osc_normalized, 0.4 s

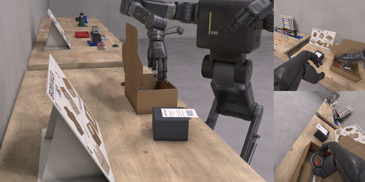R 537 -70 128, 0 0 -100, 79 61 0, 50, tips 15 13 124, 24 78 125, 7 79 125, -10 42 56, -22 42 51. L 458 191 341, 0 -63 -78, -100 0 0, 22, tips 15 -28 124, 24 -65 125, 6 -65 125, -10 -40 66, -22 -39 60. Base. Camera 1706 615 495, -79 -54 -31, -57 82 1

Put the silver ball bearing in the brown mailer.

[-0.002, -0.002, -0.387, 0.000, 0.000, 0.000, 0.26, 0.000, 0.000, 0.000, 0.000, 0.000, 0.000, 0.000, 0.000, 0.000, 0.000, 0.000, 0.000, 0.000, 0.000, 0.000, 0.002, -0.001, -0.001, 0.000, 0.000, 0.000, 0.54, 0.000, 0.000, 0.000, 0.000, 0.000, 0.000, 0.000, 0.000, 0.000, 0.000, 0.000, 0.000, 0.000, 0.000, 0.000, 0.000, 0.000, 0.000]
